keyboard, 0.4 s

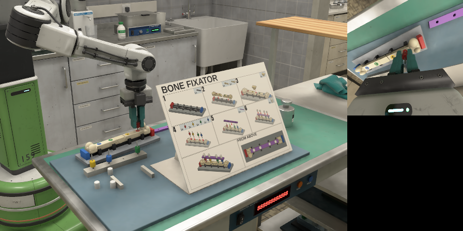R -123 516 1192, 0 100 -1, 90 0 43, 15. Base. Camera 599, 0 38 93, 100 0 0

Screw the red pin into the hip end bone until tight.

> w1 e22 x15
